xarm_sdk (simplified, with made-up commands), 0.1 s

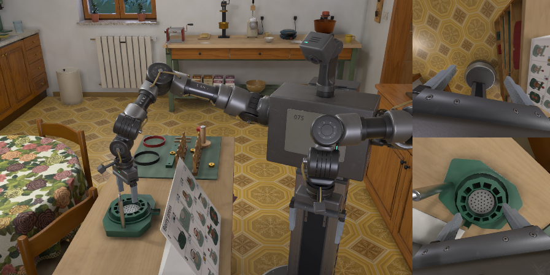R 444 -614 111, 0 0 -100, -36 -93 0, 91. L 538 107 260, 0 0 -100, 0 -100 0, 110. Base. Camera 1411 260 932, -80 -43 -42, -47 88 -2
right.set_servo_cartesian([444.4, -613.8, 111.1, -180.0, -0.1, -20.8])
right.set_gripper_position(703)
left.set_servo_cartesian([538.3, 107.3, 259.6, -180.0, 0.0, 0.0])
left.set_gripper_position(850)
base.move(0.0, 0.0, 0.0)

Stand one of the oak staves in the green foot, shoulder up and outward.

right.set_servo_cartesian([443.6, -613.7, 164.8, -180.0, -0.1, -20.3])
right.set_gripper_position(394)
left.set_servo_cartesian([538.0, 107.6, 259.7, -180.0, 0.0, 0.0])
base.move(0.1, 0.0, 0.0)
